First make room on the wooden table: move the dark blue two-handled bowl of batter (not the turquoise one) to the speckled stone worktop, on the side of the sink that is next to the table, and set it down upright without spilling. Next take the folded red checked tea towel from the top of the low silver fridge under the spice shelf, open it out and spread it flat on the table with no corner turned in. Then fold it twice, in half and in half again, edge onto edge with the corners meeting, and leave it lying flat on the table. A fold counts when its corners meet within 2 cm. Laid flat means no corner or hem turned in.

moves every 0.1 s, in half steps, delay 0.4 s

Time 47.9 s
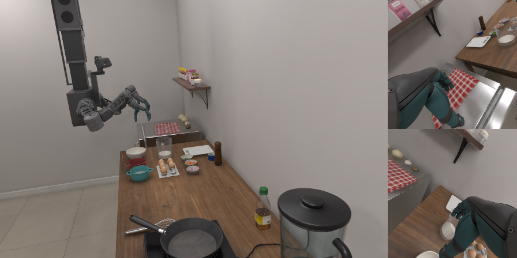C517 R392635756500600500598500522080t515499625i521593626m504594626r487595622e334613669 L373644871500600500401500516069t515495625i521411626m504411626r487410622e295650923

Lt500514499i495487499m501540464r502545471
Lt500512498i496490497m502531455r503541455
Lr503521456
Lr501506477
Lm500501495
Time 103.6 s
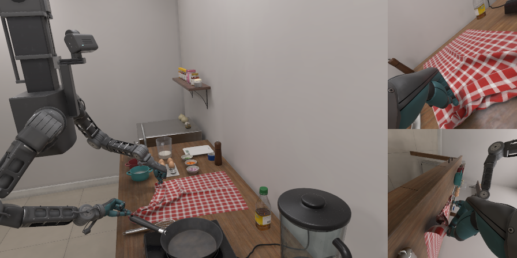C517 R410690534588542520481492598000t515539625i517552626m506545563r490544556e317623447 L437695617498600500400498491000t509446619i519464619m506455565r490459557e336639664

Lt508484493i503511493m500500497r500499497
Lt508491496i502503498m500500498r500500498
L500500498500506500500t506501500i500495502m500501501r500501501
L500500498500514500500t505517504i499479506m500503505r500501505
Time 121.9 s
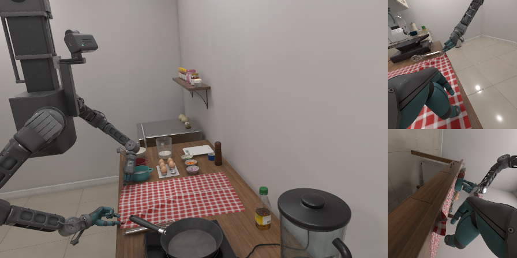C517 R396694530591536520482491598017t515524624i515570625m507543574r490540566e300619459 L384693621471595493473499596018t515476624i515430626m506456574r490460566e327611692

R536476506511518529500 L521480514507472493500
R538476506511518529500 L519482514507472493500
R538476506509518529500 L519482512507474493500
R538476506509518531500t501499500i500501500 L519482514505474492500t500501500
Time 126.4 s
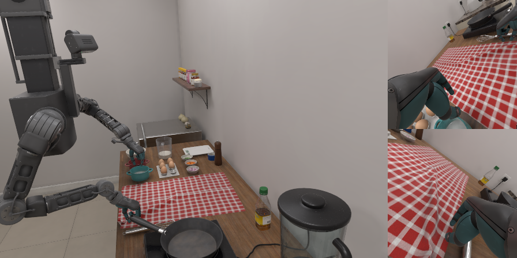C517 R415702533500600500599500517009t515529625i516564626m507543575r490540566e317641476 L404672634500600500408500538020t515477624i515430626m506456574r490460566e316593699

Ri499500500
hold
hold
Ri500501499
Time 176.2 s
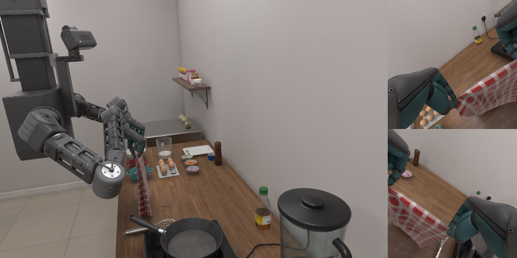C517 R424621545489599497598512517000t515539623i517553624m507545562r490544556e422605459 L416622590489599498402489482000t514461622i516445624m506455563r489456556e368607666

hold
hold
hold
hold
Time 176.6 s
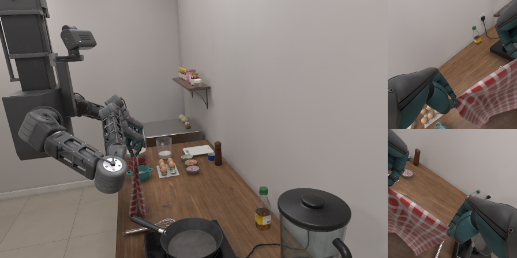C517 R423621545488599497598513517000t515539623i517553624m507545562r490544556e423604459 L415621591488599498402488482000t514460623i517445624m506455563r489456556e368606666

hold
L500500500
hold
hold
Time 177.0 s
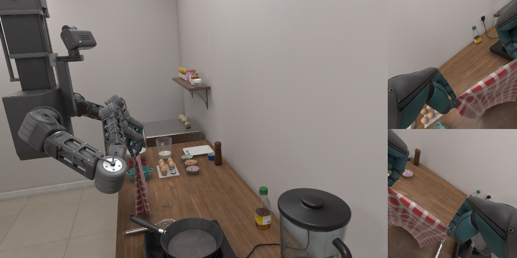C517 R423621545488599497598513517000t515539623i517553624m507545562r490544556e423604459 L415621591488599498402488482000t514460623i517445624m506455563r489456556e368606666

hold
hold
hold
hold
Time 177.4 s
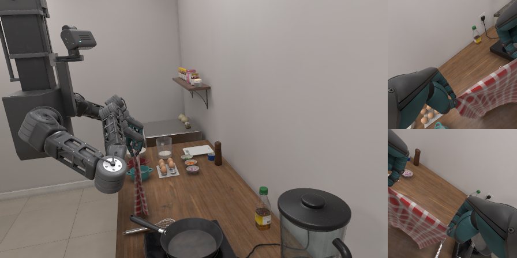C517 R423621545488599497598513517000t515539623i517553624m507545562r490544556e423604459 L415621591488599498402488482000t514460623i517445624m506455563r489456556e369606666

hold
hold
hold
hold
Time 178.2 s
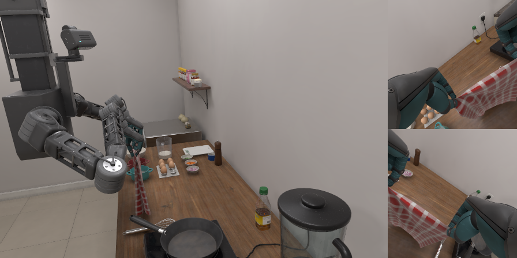C517 R423621545488599497598513517000t515539623i517553624m507545562r490544556e423604459 L415621590488599498402488482000t514460623i517445624m506455563r489456556e369606666

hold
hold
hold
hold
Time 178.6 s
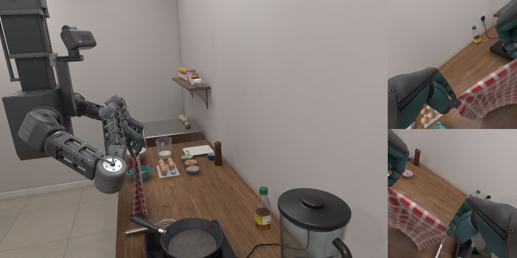C517 R423621545488599497598513517000t515539623i517553624m507545562r490544556e423604459 L415621591488599498402488482000t514460623i517445624m506455563r489456556e369606666

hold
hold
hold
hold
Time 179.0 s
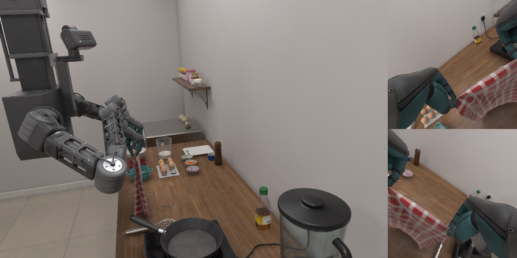C517 R423621545488599497598513517000t515539623i517553624m507545562r490544556e423604459 L415621591488599498402488482000t514460623i517445624m506455563r489456556e369606666

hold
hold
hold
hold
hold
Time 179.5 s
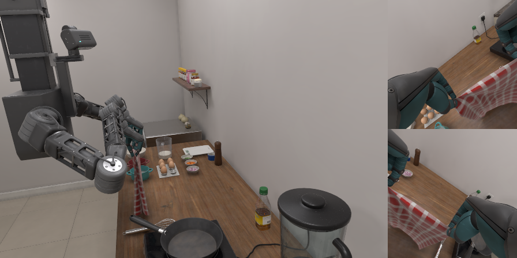C517 R423621545488599497598513517000t515539623i517553624m507545562r490544556e423604459 L415621591488599498402488482000t514460623i517445624m506455563r489456556e369606666

R502502500 L502502500
R510508501e503488490 L510508501e501488506
R518516504e506474485 L518516502e503478512
R524520505e508468483 L524520503e501482510
R525522507e508470485 L526522503
R534524506500500498500e504482486 L532524503500500498500
R542526507e499494490 L542528505
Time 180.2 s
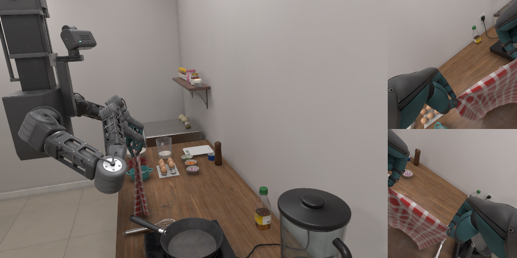C517 R424622545488599497598513517000t515539623i517553624m507545562r490544556e423601458 L416622591488599498402488482000t514460623i517445624m506455563r489456556e369604667

R547530509502500496500 L549530507500500496500
R551530510503500494500 L551530510501500494500
R555536508501500492500 L553536510501500494500
R559544508501500492500 L559542508501500492500
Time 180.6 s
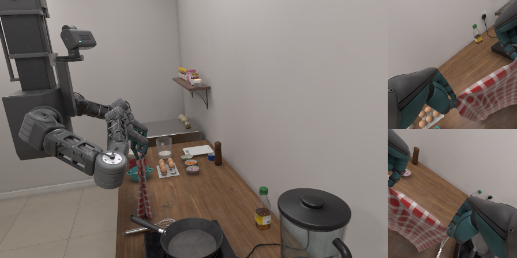C517 R430627547488599497598512517000t515539623i517553624m507545562r490544556e424597455 L423627591489599498402489482000t514460623i517445624m506455563r489456556e369604667

R567556511501500490500 L569554510501500488500
R575566514504500486500 L577566512502500486500
R579574515504500484500 L581574515504500484500
R581576513504500484500 L581576513504500484500
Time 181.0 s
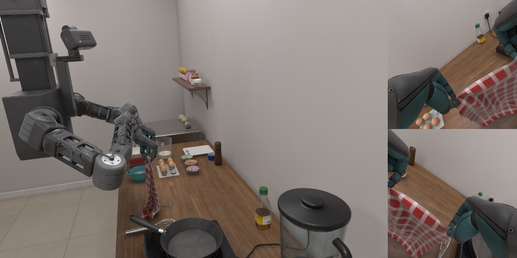C517 R441633549492600498598508517000t515539623i517553624m507545562r490544556e423599455 L434634593492600499402492482000t514460623i517445624m506455563r489456556e369606666

R581576513504498484500 L581576513502500484500
R579578513504500484500 L579578513502500484500
R577580514504500484500 L579580513502500484500
R577582514504500486500 L577582512502500486500
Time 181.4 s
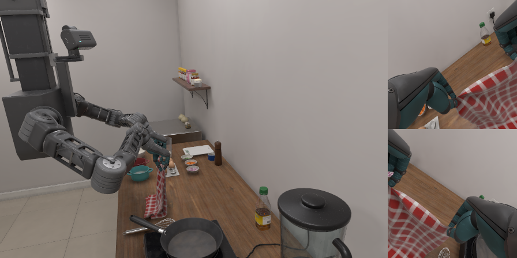C517 R457647552501600499598499517000t515539623i517553624m507545562r490544556e422604457 L450647596501600501402501482000t514460623i517445624m506455563r489456556e369610663

R577582514504500486500 L577582512502500484500
R575582512504500484500 L577582510502500484500
R575582514504500484500e499524550 L575584510502500484500
R575582514504500486500e500522558 L575582510502500486500
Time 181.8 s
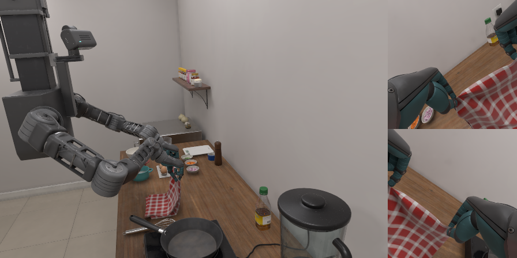C517 R472661554510600501598490518000t515539623i517553624m507545562r490544556e421608460 L464661599510599503402510482000t514460623i517445624m506455563r489456556e371614658

R571572514504500486500e499520562 L571574512502500486500
R563566513503500488500 L565564509502500486500
R551552510503500490500 L553554508501500490500
R545544509501500492500 L546544505501500492500
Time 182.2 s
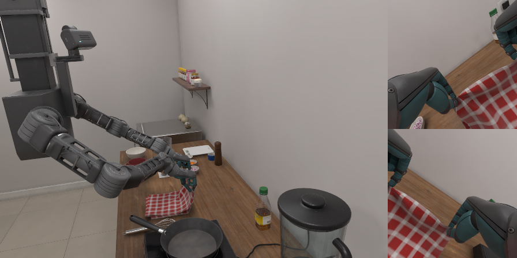C517 R490680557520598503596480517000t515539623i517553624m507545562r490544556e420614472 L482681602520598505404521482000t514460623i517445624m506455563r489456556e376621646

R541538509501500492500 L544538507501500492500i506531482e532492447
R539536510503500492500 L540536506e535488439
R533532508 L536530506501498494500e531488437
R528524505500500496500 L528524503
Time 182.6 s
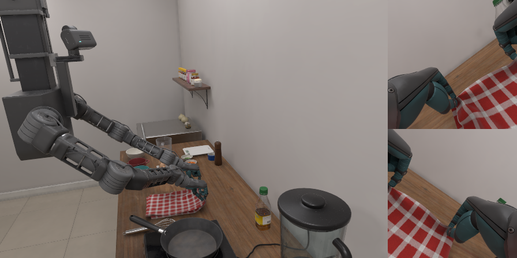C517 R501692559526596504595473517000t515539623i517553624m507545562r490544556e419617482 L494692604527596506405527483000t514460623i517445624m506455563r489456556e381622636

R518514502 L516516502500500496500
hold
hold
hold
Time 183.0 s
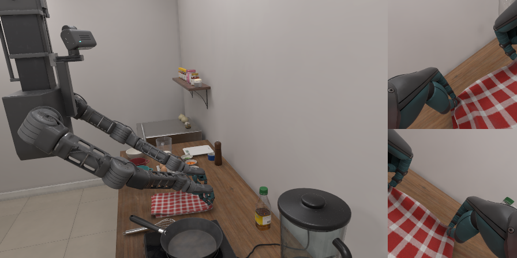C517 R510700561531595506594469517000t515539623i517553624m507545562r490544556e417619498 L503700606531595506407532483000t514460623i517445624m506455563r489456556e388620621

hold
Li506531483
Rt503523490i504478489m500500502r500499502 Lt504479490i504522489m500500502r500501502
Rt501504498i501497498m499499504r500497506 Lt502497498i501504497m500501505r501503506
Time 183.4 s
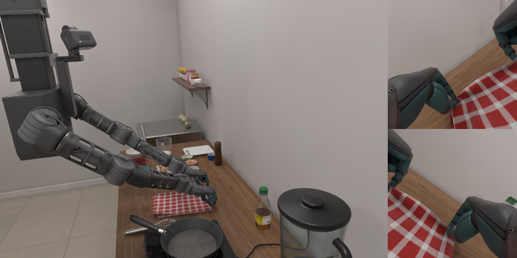C517 R512701562531595505593468517000t515539623i517553624m507545562r490544556e417618500 L504701606532594506407533483000t514460623i517445624m506455563r489456556e389620619

Rt500490501i499511501m499499509r500498506 Lt501511501i498490500m500503508r500501507
Rt500487501i498513501m500499506r500498507 Lt501513501i498488501m500501508r500502507
Rt500487501i498513501m500500503r500499505 Lt501513502i498487502r500501505
Rt500494500i499505500m500500502 Lt500506501i499495501m500499503
Rt500499500m500500502 Lt500501500i500500501m500500502
R500496500i500499500m500500502 L500498500t500499500i500502500
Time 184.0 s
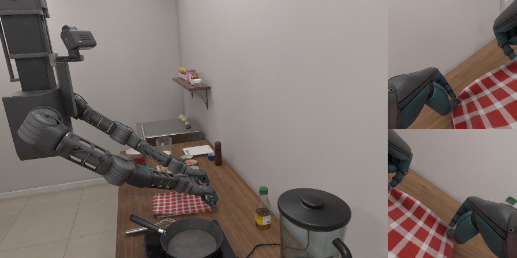C517 R512701561531595505593468517006t515532624i516562625m506544570r490541562e417618500 L504701606532594506407533483006t515468623i516438624m506457571r490459563e389620619

R498482500m500500502 L500484500
R498466500t500499500i500501500m500500502 L498466500t500501500i500499499
R496452498 L496450502i500498500
R490444497500498502500t500497500i500503500 L488444503500502502500t500504500i500496500
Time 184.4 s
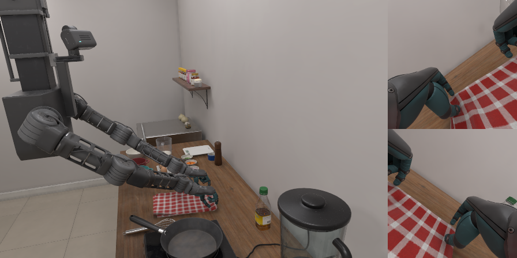C517 R512701562531595505593468517014t515526624i515567625m506543572r490540566e417618499 L504701606532594506407533483014t515473624i515433626m507457574r490460566e389620619

R473446487500494504500e516480425 L467444504499504506500
R456450479497490508500 L443450508499506508500
R437456473497484512500 L421456509499510512500
R425460470496480514500 L406458510498512514500e451480599
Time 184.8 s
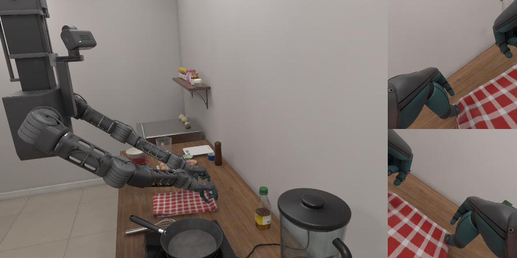C517 R511694561532595505593468517015t515526624i515568625m506543574r490540566e419618493 L503694606532594506407533483015t515474624i515432625m507457574r490460566e387620626

R419462467496480514500 L402460509498512516500
R417464467496480514500e495468415 L400464509498514516500
R415468467495480513500 L396474509498514514500
R415474465495480513500 L394482511498516514500t500498500i500501500
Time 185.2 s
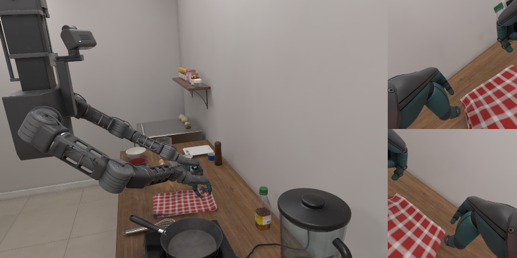C517 R499682556525597506593475527018t515524624i515570625m506543574r490540566e421612471 L488683608525597504404526489019t515477624i515430625m507457574r490460566e377617648

R413480464495482513500 L394490509500516514500t500499500
R411484466495482511500 L396494509501518512500e444466556
R411488466495482511500 L395500507501518510500e442466550
R411490466495480510500t500501500i500499500 L394504509501518510500t500499500e441466546
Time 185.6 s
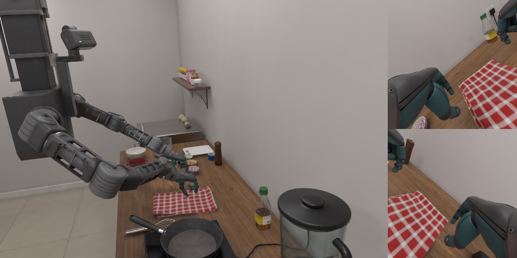C517 R481676549515599505590484541018t515524624i515570625m506543574r490540566e419606454 L467677609516599501401516498019t515477624i515430625m507457574r490460566e365612664

R411492466495480510500 L393506506501518512500t500500501
R413492466495482510500e477474453 L397504507501518512500t500501500
R419492469495484510500 L405504508499518510500t500501500
R431490472495486508500i500499500 L417504507499516510500t500500499
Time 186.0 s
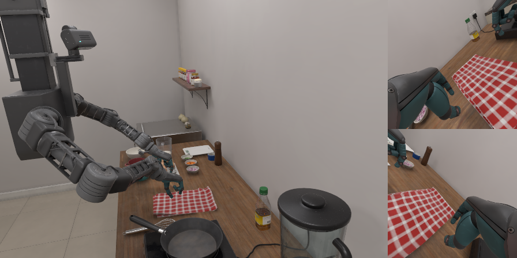C517 R462673542508600503584492553018t515524624i515570625m506543574r490540566e414602442 L445676611509600501401509511017t515476624i515431625m507457574r490460566e353606674

R448494480497490508500i499500500 L437502505501510508500t500499500
R465496488497492506500 L457502503502506504500
R483498494 L480502502500504502500
hold
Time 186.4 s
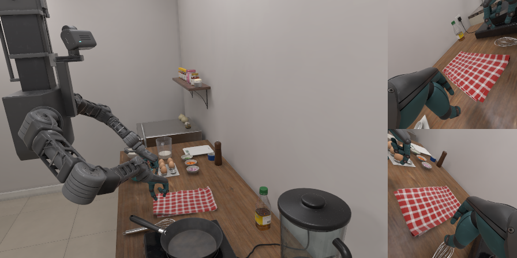C517 R446671535502600500578498563017t515524624i515569625m506543574r490540566e409597433 L425677612502600500403502523018t515476624i515431625m507457574r490460566e341599681

hold
hold
R501508506502504498500 L510506497500496500500
R503518512502510496500 L519516494500490500500
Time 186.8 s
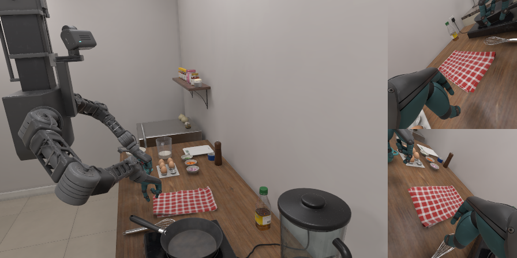C517 R440670533500600499576501566017t515524624i515569625m506543574r490540566e408596431 L419677612500600500403500526017t515475624i515431625m507457574r490460566e338597682

R504530521503516492500 L531526489500484500500
R505536527505520490500 L540534486500480498500
R505542531505522489500 L548538483500476498500
R504544533505524489500e502550540 L548538483500476498500e542544464
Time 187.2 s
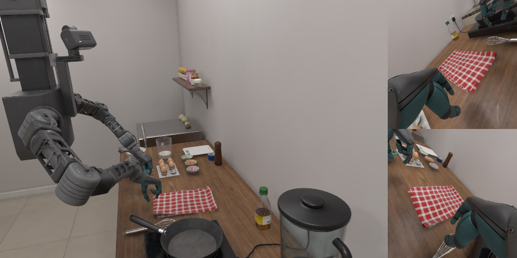C517 R441672534501600500578499563017t515524624i515569625m506543574r490540566e408598432 L421679612500600500403500523017t515475624i515431625m507457574r490460566e340599681

R504544533507524489500e499552544 L548540483500476498500
R504544533507524487500e495552544 L550540485500476498500
R503542530505524489500 L546538483500476498500
R501538528505522490500 L542534484500478498500
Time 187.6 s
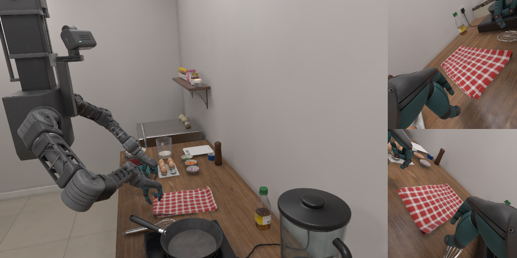C517 R442679539507600502585493552017t515524624i515569625m506543574r490540566e408605437 L428685609500600500400500509017t515475624i515431625m507457574r490460566e345606677

R504528523505516492500 L531526489500484498500
R502520514503510494500 L521518494500490500500
R501510506 L510508497500494500500
R500504504500502498500 L504502498
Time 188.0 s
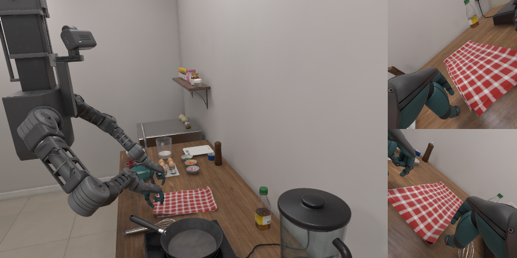C517 R443689547516599505592483535017t515524624i515569625m506543574r490540566e407618448 L439694606501600500400501491017t515475624i515431625m507457574r490460566e354617666

hold
R500500500
R500502500 L500502500
R502512500 L500512496
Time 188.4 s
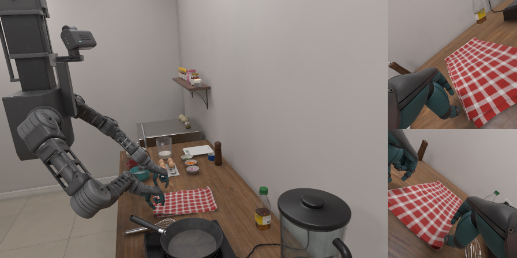C517 R444691549519598506593480530017t515524624i515569625m506543574r490540566e406621451 L442696605501600500401501486017t515475624i515431625m507457574r490460566e356619663

R500526502 L503522494
R498532502 L501526494
R498532502 L502524496
R500526504 L500520498
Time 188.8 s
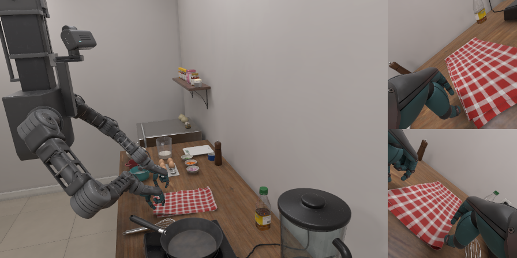C517 R444692549519598506593480530017t515524624i515569625m506543574r490540566e406621451 L442697605502600500401502486017t515475624i515431625m507457574r490460566e356619663

R500524502 L502516498
R500522500e501502506 L500514498
R500520498 L500512500
R502512500 L500508502
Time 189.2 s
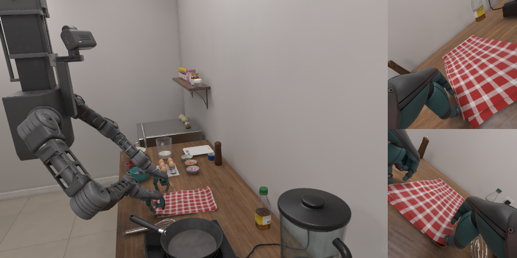C517 R444699549519598506593480530017t515524624i515569625m506543574r490540566e404624454 L443702604501600501401501486017t515475624i515431625m507457574r490460566e357622661

hold
hold
hold
Lt500501500
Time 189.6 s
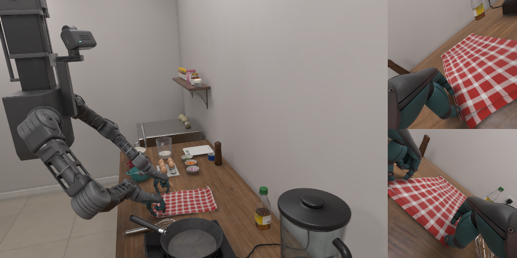C517 R444702549519598506593480530017t515524624i515569625m506543574r490540566e404624455 L443705604502600500401502486017t515475624i515431625m507457574r490460566e357623660

Rt500500501 L500502500
R500502500
Rt500499501
R498504500
hold
hold
hold
Rt501499500 L498504500t499500500
hold
R500502500t501498499 L498502500
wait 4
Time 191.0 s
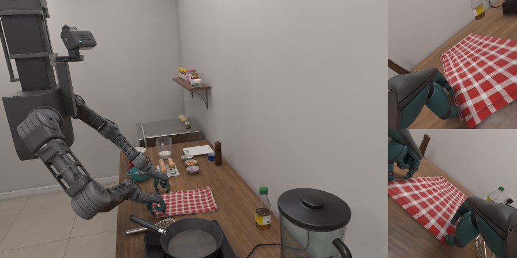C517 R444703549519598506593480530017t515524624i515569625m506543574r490540566e404625455 L443705604501600500401501486017t515475624i515431625m507457574r490460566e357623659

R500502500t501499501 L498502500
R502502500 L494502499
R506502501 L490502499t500501500
R506504501 L488502499
R508504501t501500500 L488504499
R508502501 L490502499
R508502499t500501500 L490502499
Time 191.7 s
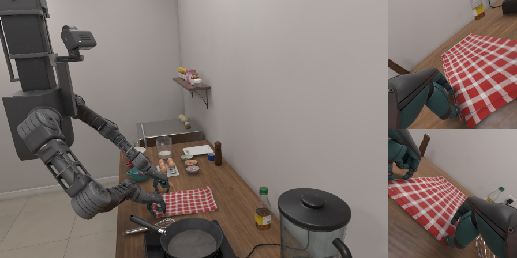C517 R444703549519598506593480530018t515523624i515569625m506543574r490540566e404625455 L442705603501600500401501486016t515475624i515431625m507457574r490460566e356623660

R508502499 L488502499t501503501
L490502497
R504502500t500501500
Lt500503501
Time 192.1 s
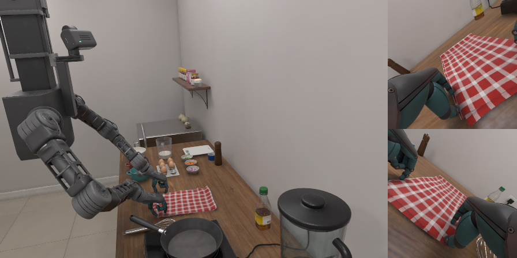C517 R446703550519598506593480530018t515523624i515569625m506543574r490540566e405625455 L440705603502600501401502486016t515475624i515430625m507457574r490460566e355623660

hold
L498504500
Rt500501500 L498494500
L498480500
L496472498500494500500
